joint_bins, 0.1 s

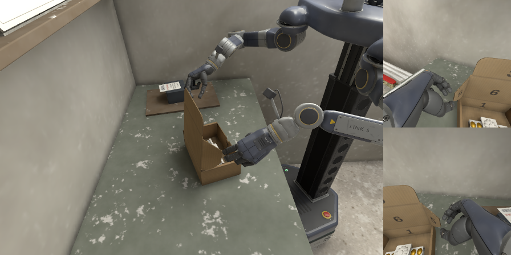R joints 64 76 -82 115 46 -59 94, 542 -175 1050, 34 55 -76, 89 -45 7, 19, tips 15 30 124, 24 64 126, 6 64 125, -10 40 66, -21 39 60. L joints 65 85 -87 110 53 -47 93, 558 178 1051, 31 -57 -76, -92 -39 -8, 19, tips 15 -30 125, 24 -63 126, 6 -64 126, -10 -41 66, -21 -39 59. Torso joints 574. Base. Camera 800 626 1575, -21 -74 -64, -94 34 -9

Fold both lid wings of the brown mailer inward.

122 129 129 121 129 130 127 45 128 128 128 128 128 128 128 128 128 128 128 128 128 128 128 121 129 128 124 127 126 133 43 128 128 128 128 128 128 128 128 128 128 128 128 128 128 128 128 128 128 128
